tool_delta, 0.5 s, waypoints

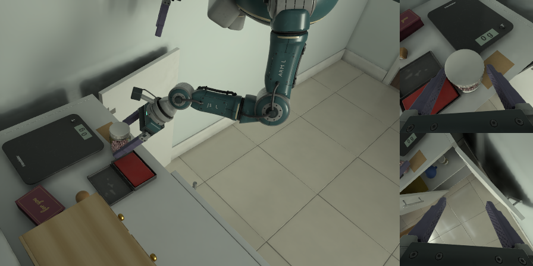R -63 561 980, -21 95 -22, -5 21 98, 80. L -142 719 636, -71 70 -11, -15 0 99, 80. Camera 1556, 8 72 69, 99 -11 0

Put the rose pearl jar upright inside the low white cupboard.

R500500500 L499499504500500500460
